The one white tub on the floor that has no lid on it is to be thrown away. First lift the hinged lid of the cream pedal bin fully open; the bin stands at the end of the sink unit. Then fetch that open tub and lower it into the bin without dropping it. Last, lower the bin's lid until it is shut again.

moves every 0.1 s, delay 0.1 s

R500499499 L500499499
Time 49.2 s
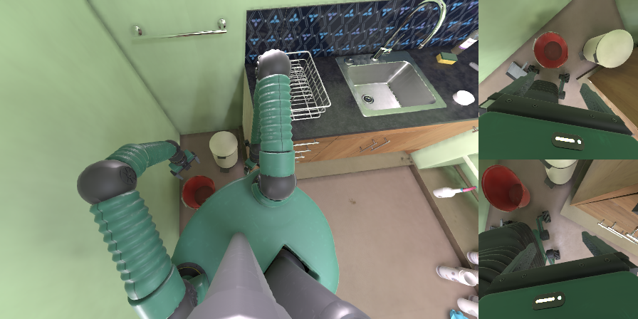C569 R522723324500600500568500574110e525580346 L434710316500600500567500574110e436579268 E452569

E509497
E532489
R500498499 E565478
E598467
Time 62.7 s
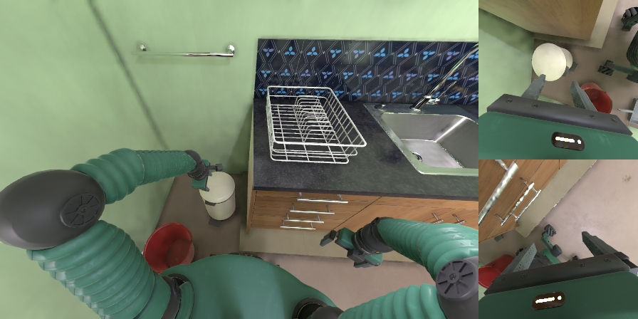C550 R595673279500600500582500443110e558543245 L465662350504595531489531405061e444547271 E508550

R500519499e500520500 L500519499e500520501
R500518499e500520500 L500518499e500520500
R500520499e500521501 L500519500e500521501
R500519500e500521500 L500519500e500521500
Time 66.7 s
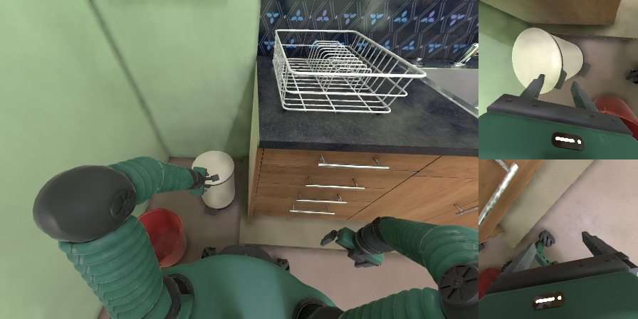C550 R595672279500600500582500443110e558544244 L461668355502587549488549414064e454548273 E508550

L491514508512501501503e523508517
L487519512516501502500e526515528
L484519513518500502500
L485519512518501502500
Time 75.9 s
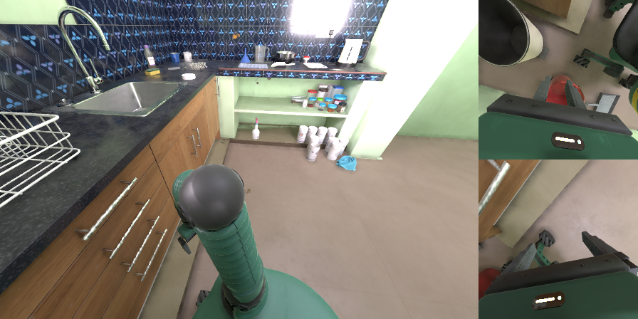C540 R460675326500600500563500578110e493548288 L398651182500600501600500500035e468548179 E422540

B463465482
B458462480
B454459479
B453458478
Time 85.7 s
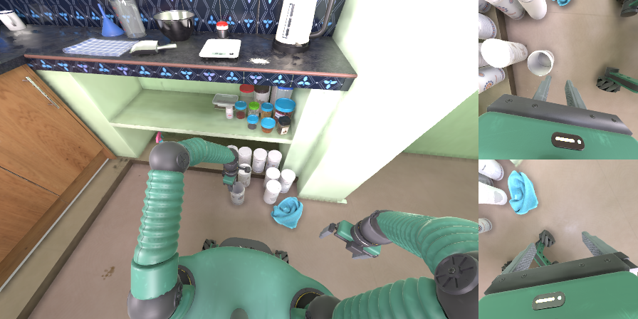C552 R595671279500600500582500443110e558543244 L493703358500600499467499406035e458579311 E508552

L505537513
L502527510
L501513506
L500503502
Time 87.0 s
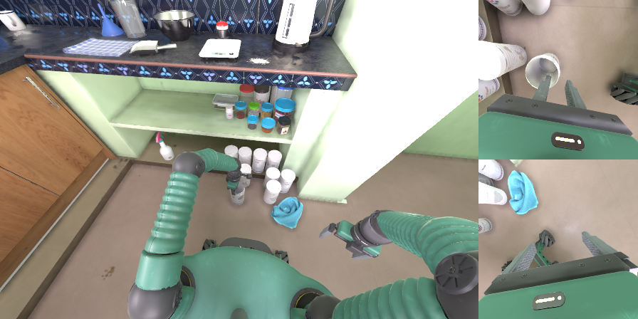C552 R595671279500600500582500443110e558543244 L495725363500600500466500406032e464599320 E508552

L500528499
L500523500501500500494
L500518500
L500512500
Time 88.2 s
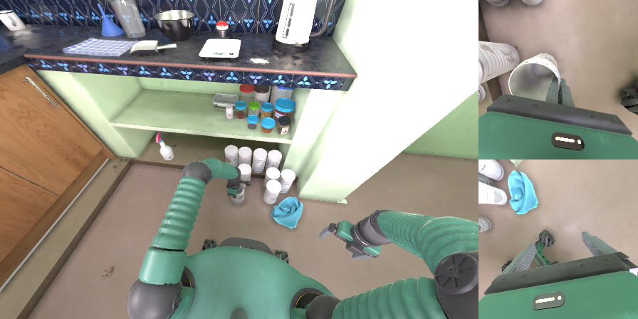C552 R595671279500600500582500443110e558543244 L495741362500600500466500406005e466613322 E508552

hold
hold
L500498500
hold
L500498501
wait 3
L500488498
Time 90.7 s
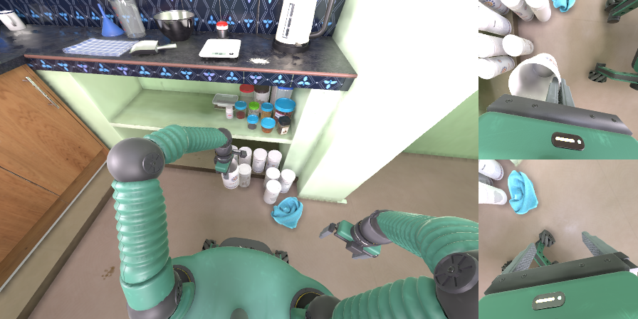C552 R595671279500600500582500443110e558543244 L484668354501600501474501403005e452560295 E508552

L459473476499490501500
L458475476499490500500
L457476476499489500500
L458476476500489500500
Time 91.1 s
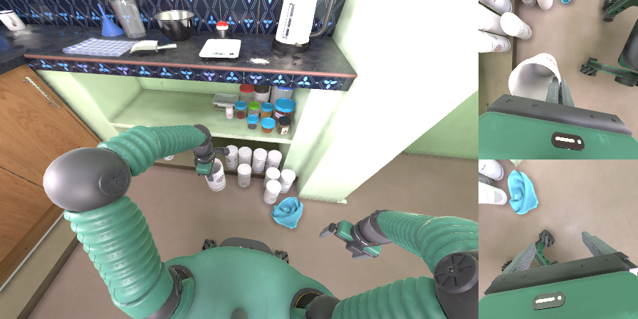C552 R595671279500600500582500443110e558543244 L467657344501600501489501401005e447550279 E508552

L461477477500490500500
L468481482499492500500
L476486487499494501500
L487492493
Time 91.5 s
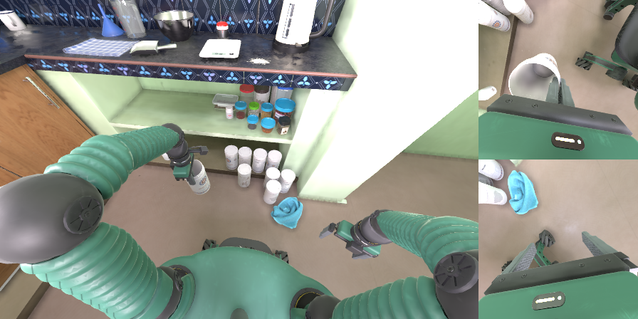C552 R595671279500600500582500443110e558543245 L451648335501600501503501400005e448545265 E508552

L495496497500499500500
hold
hold
hold
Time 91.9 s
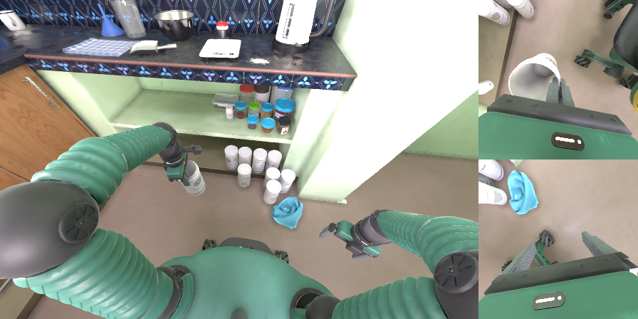C552 R595671279500600500582500443110e558543244 L448646333501600500506500400005e448544262 E508552

B499502502
B497506505
B494511509
B492515512
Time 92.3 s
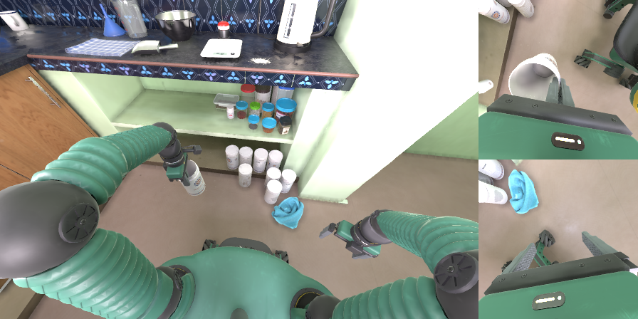C552 R594672279500600500582500443110e558543244 L448646333500600500506500400004e448544262 E508552

B490519516
B487523520
B484527523
B482531527
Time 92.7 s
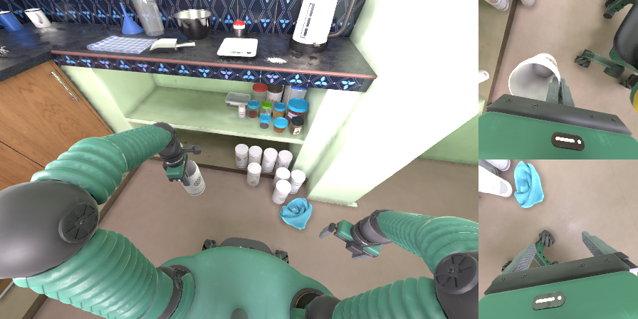C552 R594672279500600500582500443110e557543244 L447646333500600500506500400005e448544262 E508552

B481534530
B479538533
B476541536
B474544538
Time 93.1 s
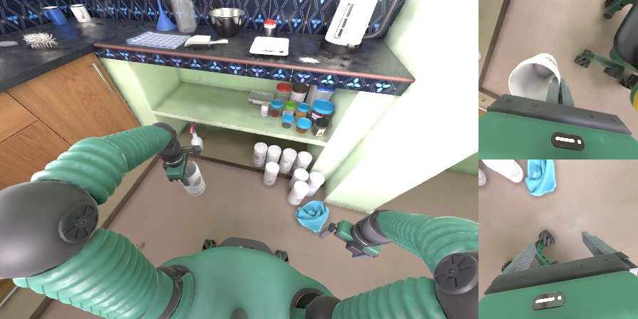C552 R594672279500600500582500443110e557543244 L447646333500600500506500400005e448544262 E508552

B472547541
B471550543
B469552545
B468554548
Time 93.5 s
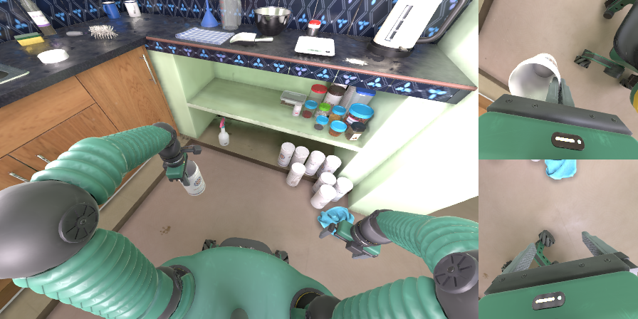C552 R595672279500600500582500443110e558543244 L448646333501600500506500400005e448544263 E508552

B467556550
B465558551
L500499499 B464560552
B464560553
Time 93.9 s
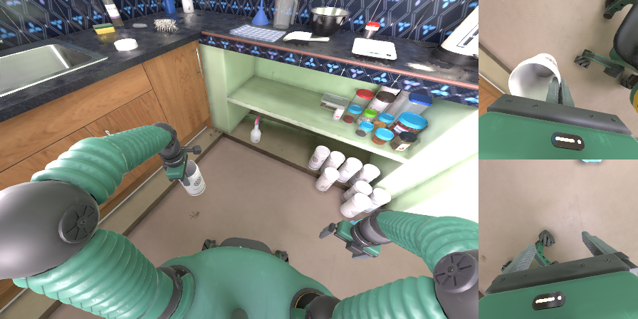C552 R595672279500600500582500443110e558543244 L448646333501600500506500400005e448544262 E508552

B463561553
B463562554
B463562555
B463562555
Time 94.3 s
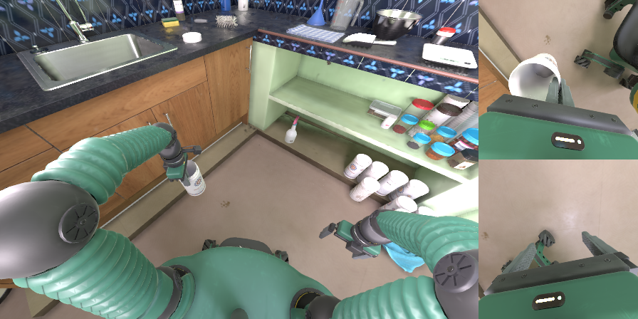C552 R595671279500600500582500443110e558543244 L448646333501600500506500400005e448544263 E508552

B463562554
B463561553
B463560553
B464559552
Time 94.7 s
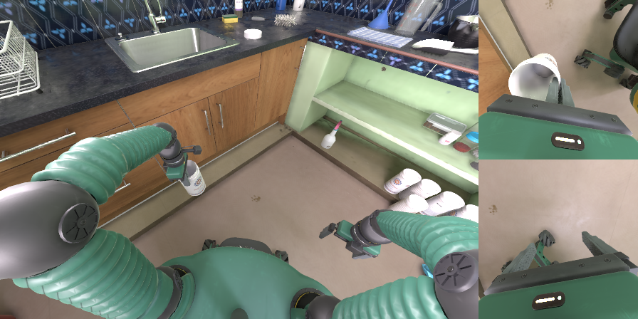C552 R595671279500600500582500443110e558543244 L448646333501600500506500400005e449544262 E508552

B466557551
B467556549
B468554547
B469552545
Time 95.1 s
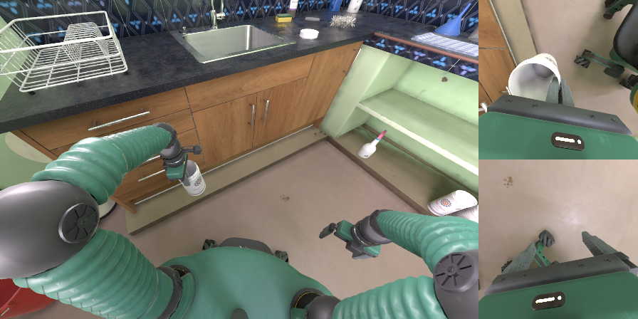C552 R595671279500600500582500443110e558543244 L448646333501600500506500400005e449544262 E508552

B471549543
B472547541
B474544539
B476541536
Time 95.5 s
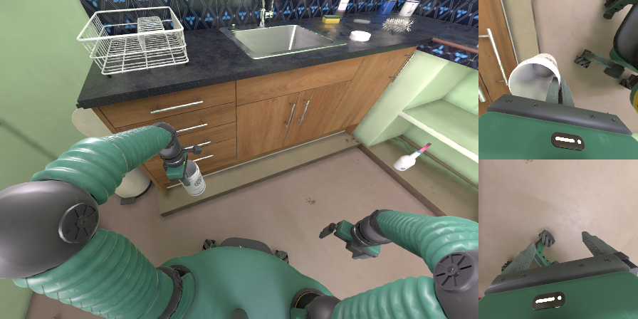C552 R595671279500600500582500443110e558543244 L448646333501600500506500400005e449544262 E508552

B479537533
B481534529
B482531526
B485527523
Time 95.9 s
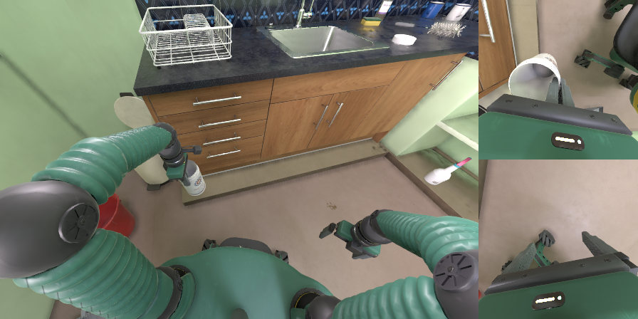C552 R595671279500600500582500443110e559543244 L448646333501600500506500400005e449544262 E508552

B487522520
B490518516
B492514512
B494510509
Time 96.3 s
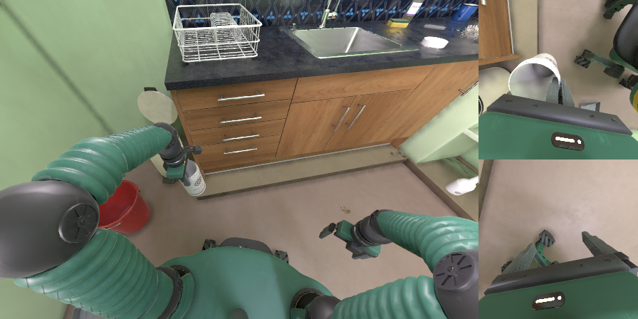C552 R595671279500600500582500443110e559543245 L448646333501600500506500400005e449544263 E508552

B497506505
B500504502
B505509502
B511521504
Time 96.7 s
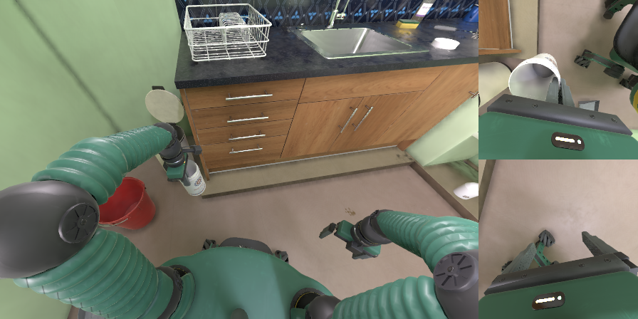C552 R595671279500600500582500443110e558543244 L448646333501600500506500400005e449544263 E508552

B518534506
B523543508
B526548509
B526549509
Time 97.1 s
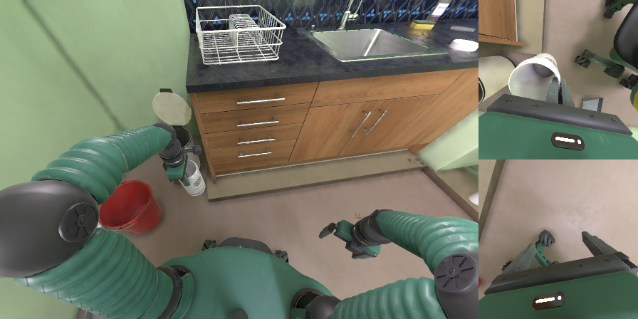C552 R594672279500600500582500443110e557543244 L447646333500600500506500400005e447544263 E508552

B525547509
B522541508
B517532506
B511520504
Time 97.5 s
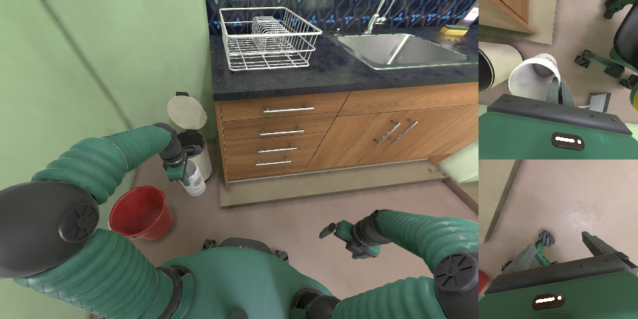C552 R595671279500600500582500443110e559543244 L448647333501600500506500400005e449544262 E508552

B506508502
B511500500
B525496499
B536496498
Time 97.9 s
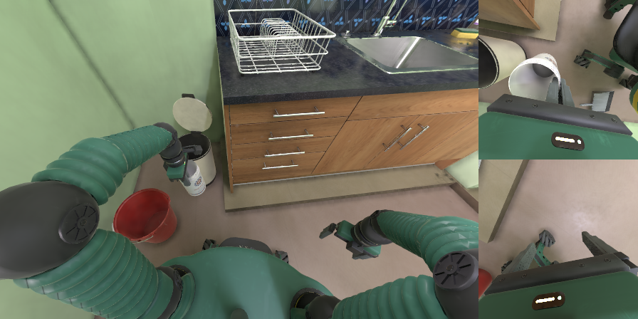C552 R596671280500600501582500443110e559544245 L449646334501600501506501400005e450544263 E508552

B537496498
B529497499
B514499499
hold
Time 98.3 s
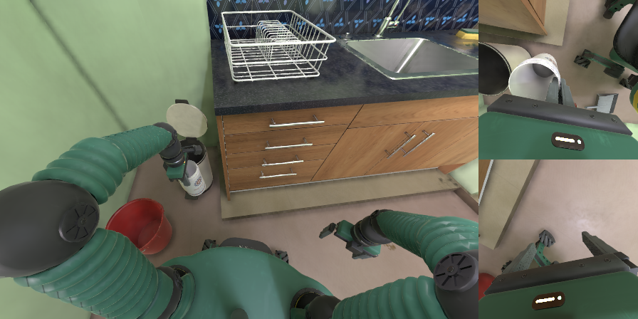C552 R595672279500600500582500443110e558543244 L448646333501600500506500400005e448544262 E508552

hold
hold
hold
hold
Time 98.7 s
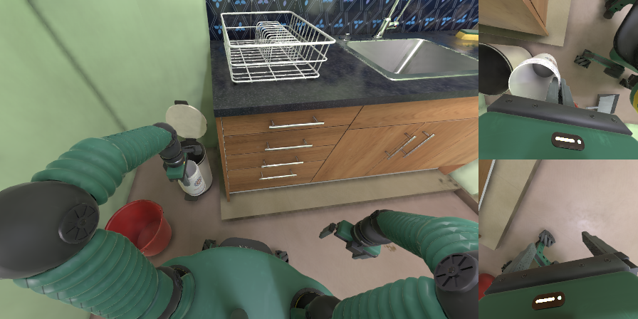C552 R595671279500600500582500443110e558543244 L448646333501600500506500400005e448544262 E508552

B501500501
B507504508
B519511521
B532519533
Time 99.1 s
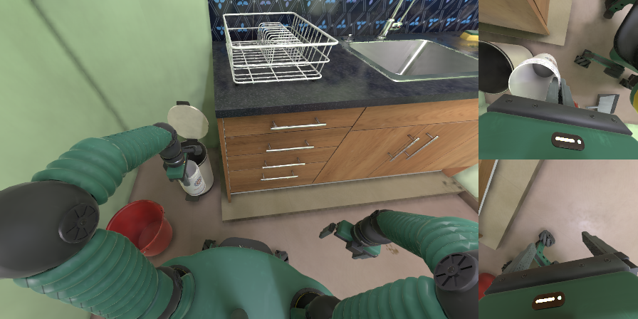C552 R594672280499600501582501443110e558543244 L448646334500600501506501400005e448544263 E508552

B540524542
B542525544
B537522539
B527515529
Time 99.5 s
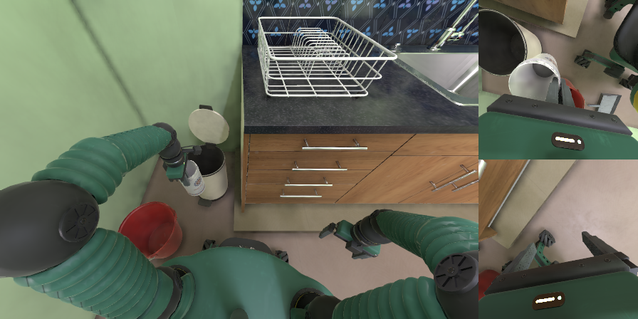C552 R595671279500600500582500443110e559543241 L448646333501600500506500400005e450544261 E508552

B514507515
hold
hold
hold
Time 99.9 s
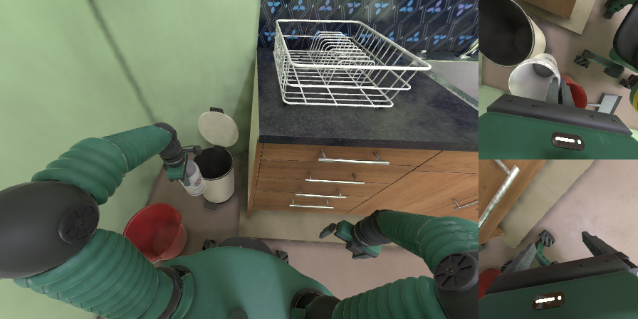C552 R595671279500600500582500443110e559543244 L448646333501600500506500400005e449544262 E508552

hold
hold
L503499511500501500500
L507500525
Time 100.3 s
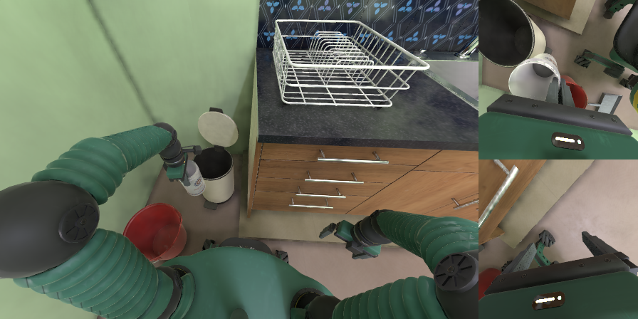C552 R595671279500600500582500443110e558543244 L448646334501600500506500400005e448544263 E508552

L510501538500502500500
L511501545501503500500
L513501549502503500500
L513501550502503500500
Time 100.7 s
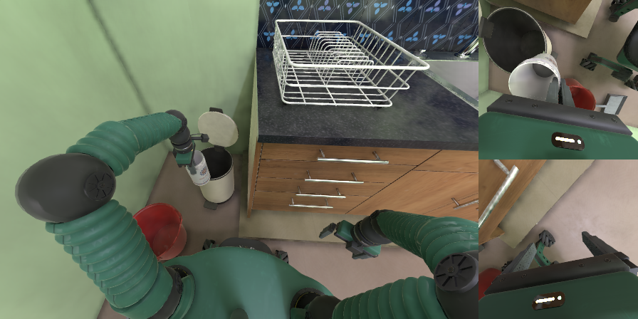C552 R595671279500600500582500443110e558543244 L453647351500600499502499400004e444549277 E508552

L513501551501503500500
L513502551501503500500
L513507549502503500500
L512513547502503500500
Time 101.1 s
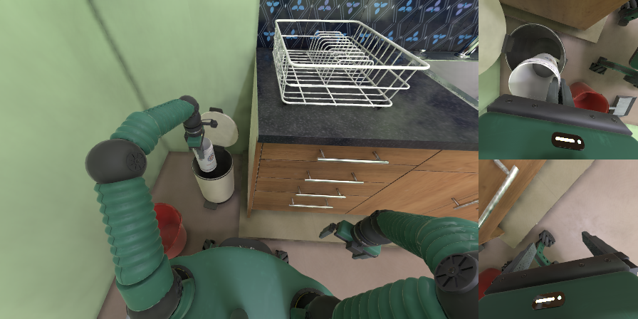C552 R595671279500600500582500443110e558543244 L458649372500600499498499400005e444561296 E508552

L510525540
L508537530501502500500
L505544518
L502548509
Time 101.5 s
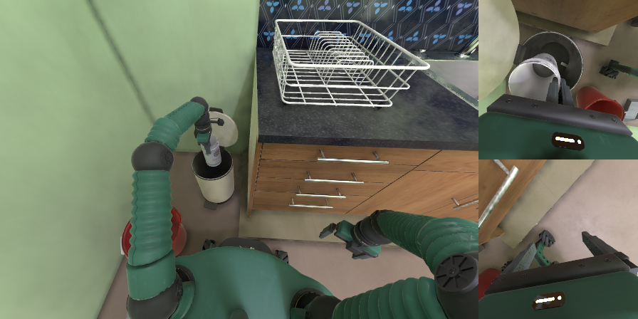C552 R595671279500600500582500443110e558543244 L463662387500600499495499400004e448579311 E508552

L500549504
L500550501
L500551500
L500550500
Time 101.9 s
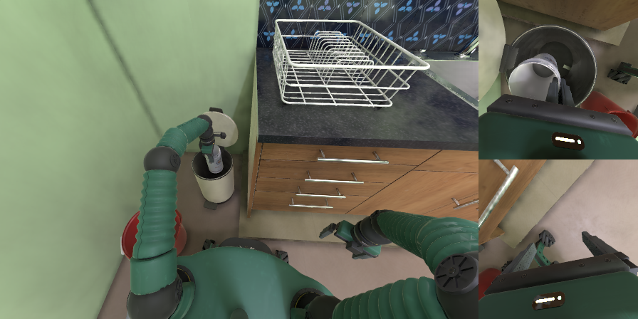C552 R595671279500600500582500443110e558543244 L463684389500600499495499400004e448589317 E508552

L500548500
L500545501
L500541501
L500538501
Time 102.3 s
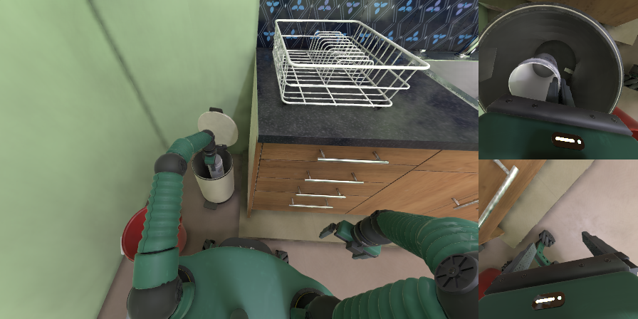C552 R595671279500600500582500443110e558543244 L463706389500600499495499400005e449601321 E508552

L500536501
L500535501
L500534501
L500531501
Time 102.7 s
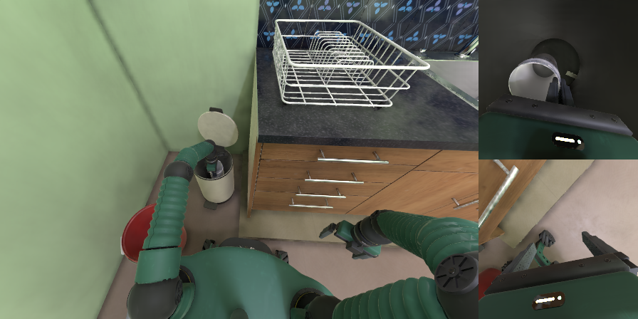C552 R595671279500600500582500443110e558543244 L463722390500600499495499400005e450614323 E508552

L499525501
L499518501
L500513500
L500510500
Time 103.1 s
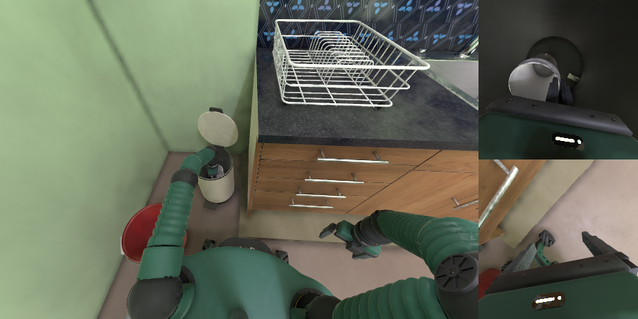C552 R595671279500600500582500443110e558543244 L463733390500600499495499400005e452625323 E508552

L500505500
hold
L500498500501500500500
L500498500
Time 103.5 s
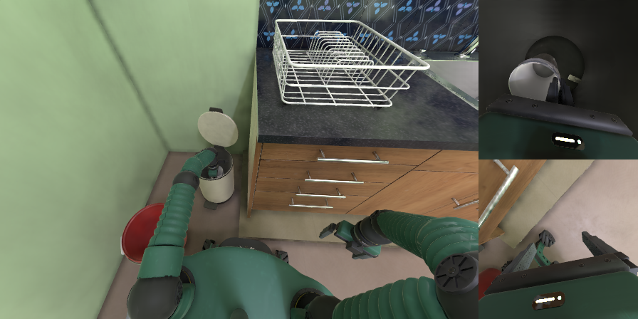C552 R595671279500600500582500443110e558543244 L463735390500600500495500400005e453629323 E508552

hold
L500498499500500500525
hold
hold
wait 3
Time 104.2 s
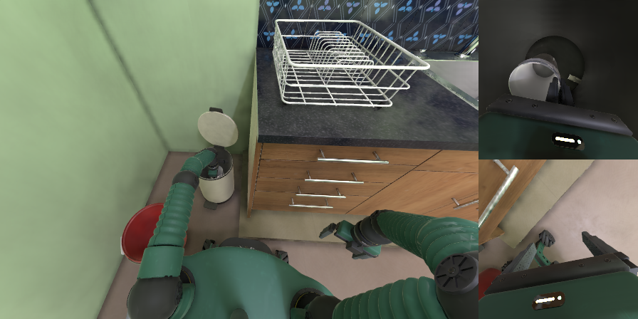C552 R595671279500600500582500443110e558543244 L463735390500600500495500400005e453628323 E508552

hold
L500499500
L500497500
L500485500
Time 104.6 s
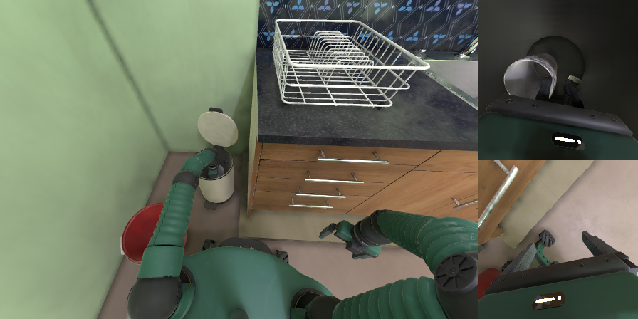C552 R595671279500600500582500443110e558543244 L463735390500600500495500400030e453628323 E508552

L500471500
L500460499
L500454499
L500448500
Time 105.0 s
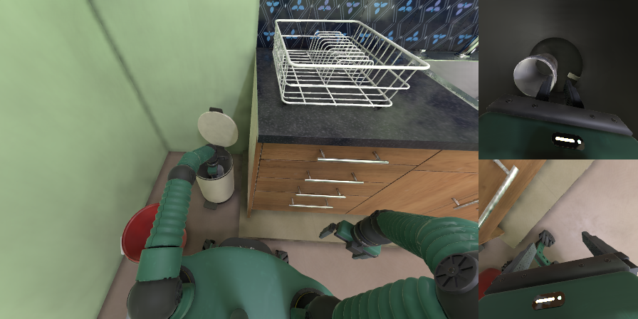C552 R595671279500600500582500443110e558543244 L463725390500600501495501400030e451617323 E508552

L500445499
L500444499
L500444500499500500504
L500444502501500500500e495472491
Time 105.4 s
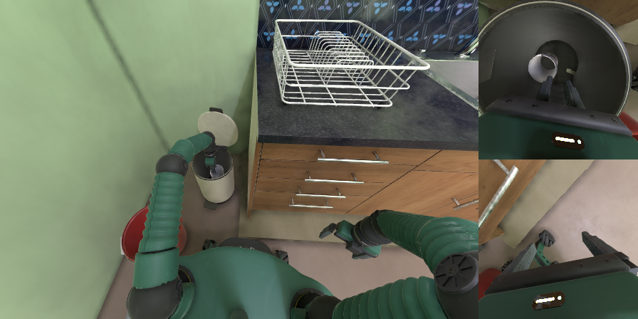C552 R595671279500600500582500443110e558543244 L463703390500600501495501400030e449600321 E508552

L501444505504501500510
L501445510508502500500
L502446515512503500513
L503446519515503500500
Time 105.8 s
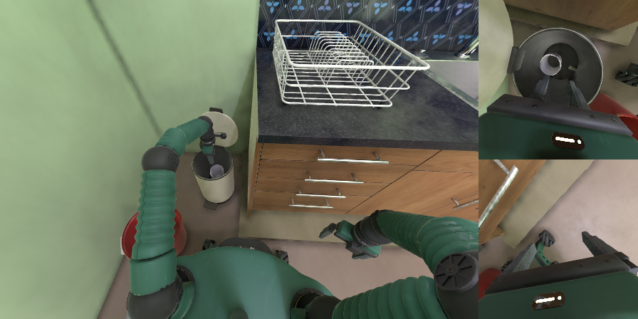C552 R595672279500600500582500443110e558543244 L463679393500600508493508401044e447586315 E508552

L503446521517503500513
L503446522518504500500
L503446522518504500509
L503447524518504500500
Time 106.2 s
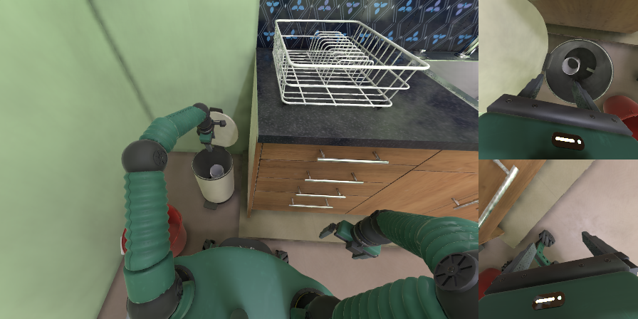C552 R595671279500600500582500443110e558543244 L465656402501595532488532406070e447572306 E508552

L503450527518504500500
L503455530518503499500
L502460532518503499500
L501467528515503500500
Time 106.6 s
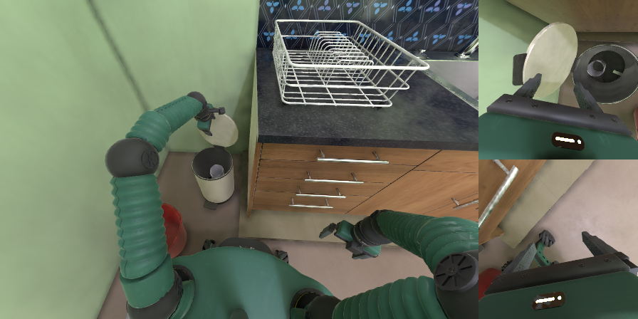C552 R595671279500600500582500443110e558543244 L466635414504583556484555418079e447565301 E508552

L501476521511502500500
L501487511506501500500
hold
hold
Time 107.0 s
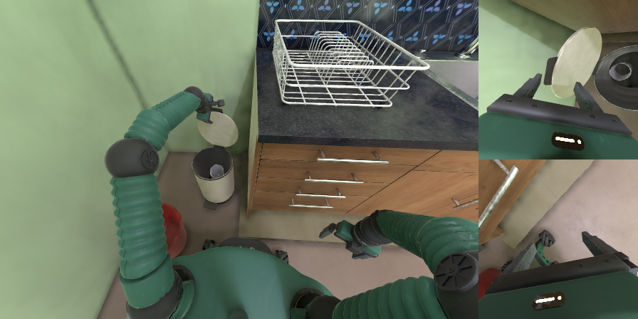C552 R595671279500600500582500443110e558543244 L467625423506573568481568429079e447565301 E508552

hold
hold
hold
L499499499
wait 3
